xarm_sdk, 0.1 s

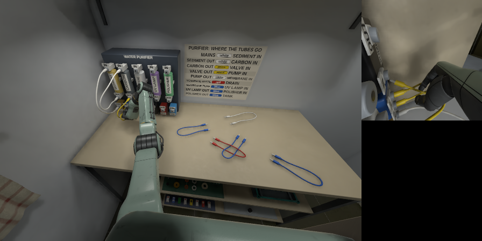R 470 -703 86, 83 -39 -40, -5 66 -75, 4, tips 19 39 149, 21 72 150, 8 52 89, -14 48 80. Base. Head -84 43. Camera 38 -83 626, 7 -73 -68, -100 -10 0
arm.set_servo_cartesian([470.1, -703.2, 86.4, -117.9, 32.0, -130.8])
arm.set_gripper_position(28)
arm.move_thumb(19.1, 39.3, 148.7)
arm.move_index(21.2, 72.0, 150.1)
arm.move_middle(7.9, 52.4, 89.4)
arm.move_ring(-13.5, 48.3, 79.8)
base.move(0.0, 0.0, 0.0)
head.move(-84.4, 42.9)

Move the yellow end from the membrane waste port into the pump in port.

arm.set_servo_cartesian([470.4, -703.6, 86.6, -117.8, 32.0, -130.7])
arm.set_gripper_position(4)
arm.move_thumb(19.6, 43.9, 148.7)
arm.move_index(21.6, 66.9, 150.2)
arm.move_middle(7.8, 52.1, 89.1)
arm.move_ring(-13.5, 48.3, 79.9)
